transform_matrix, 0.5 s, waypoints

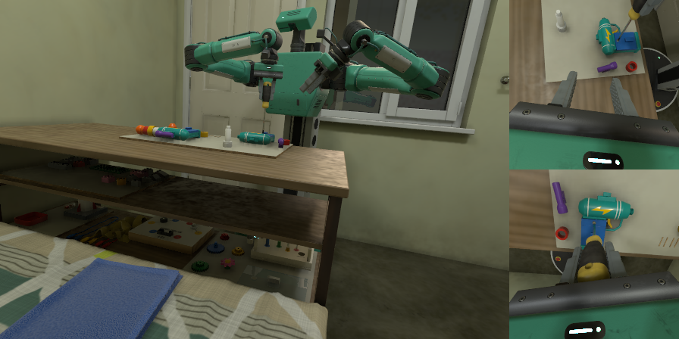R 460 71 956, 0 0 -100, 50 -87 0, 33. L 539 268 987, -1 -67 -74, -100 0 1, 50. Camera 1447 623 921, -84 -49 -23, -52 85 8
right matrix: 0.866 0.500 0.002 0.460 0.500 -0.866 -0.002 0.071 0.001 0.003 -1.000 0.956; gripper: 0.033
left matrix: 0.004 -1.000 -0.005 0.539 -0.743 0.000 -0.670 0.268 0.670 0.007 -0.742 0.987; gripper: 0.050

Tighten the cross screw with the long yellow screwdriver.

right matrix: -0.003 1.000 0.000 0.460 1.000 0.003 -0.001 0.071 -0.001 0.000 -1.000 0.956; gripper: 0.023
left matrix: 0.003 -1.000 -0.008 0.539 -0.747 0.003 -0.665 0.268 0.665 0.008 -0.747 0.987
